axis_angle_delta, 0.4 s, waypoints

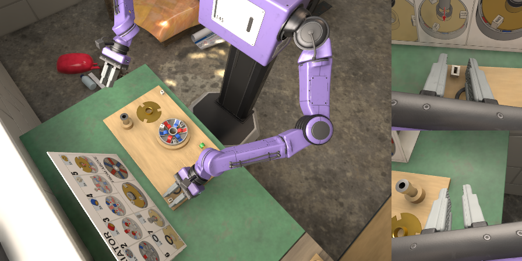R 544 -249 910, 75 15 -64, 20 -98 0, 21. L 681 217 815, 76 -19 -62, -25 -97 0, 30. Base. Camera 791 377 1714, -36 -27 -89, -67 74 5

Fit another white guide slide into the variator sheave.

right position: 0.0 0.0 0.0
left position: 0.0 0.0 -0.1; rotation: 0.12 -0.16 0.98 0.1; gripper: 0.8
base: 0.0 0.0 0.0
